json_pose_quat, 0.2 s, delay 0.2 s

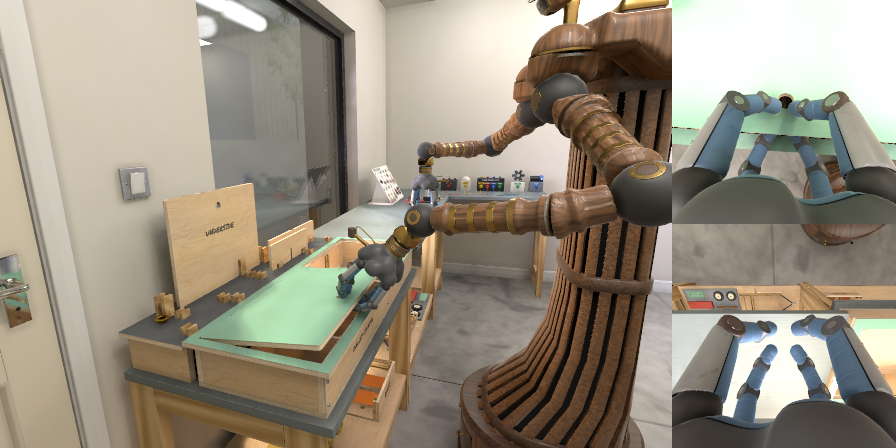R 503 -353 120, 0 0 -100, 71 70 0, 35, tips 0 -28 178, 28 0 178, 0 28 179, -28 0 179. L 572 532 48, 64 2 -76, 59 -65 48, 30, tips 0 22 175, 23 5 175, -4 -27 178, -26 -8 177. Base. Camera 265 1395 452, 36 -91 -22, -93 -36 -3
{"right": {"position": [0.503, -0.353, 0.120], "rotation": [0.001, 0.386, 0.922, 0.000], "gripper": 0.035, "thumb": [0.000, -0.028, 0.178], "index": [0.028, 0.000, 0.178], "middle": [0.000, 0.028, 0.179], "ring": [-0.028, 0.000, 0.179]}, "left": {"position": [0.572, 0.532, 0.048], "rotation": [0.135, 0.852, 0.395, 0.316], "gripper": 0.030, "thumb": [0.000, 0.022, 0.175], "index": [0.023, 0.005, 0.175], "middle": [-0.004, -0.027, 0.178], "ring": [-0.026, -0.008, 0.177]}, "base": [0.000, 0.000, 0.000]}

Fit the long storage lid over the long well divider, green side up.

{"right": {"middle": [0.000, 0.028, 0.178], "ring": [-0.028, -0.001, 0.179]}, "left": {"position": [0.567, 0.532, 0.047], "rotation": [0.105, 0.874, 0.403, 0.250], "gripper": 0.050, "thumb": [0.000, 0.035, 0.179], "index": [0.041, -0.002, 0.180], "middle": [0.006, -0.035, 0.177], "ring": [-0.035, 0.007, 0.177]}}
